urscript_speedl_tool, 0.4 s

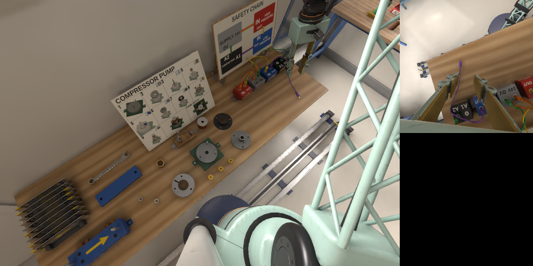R 481 701 655, 18 96 -20, -98 14 -17, 49. Base. Camera 840, 0 92 40, 100 0 0

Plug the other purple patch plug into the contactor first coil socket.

speedl(in_tool([0.038, -0.068, 0.086, -0.17, 0.69, -0.03]), a=5)
rq_move(177)
set_base([0.000, 0.000, 0.000])
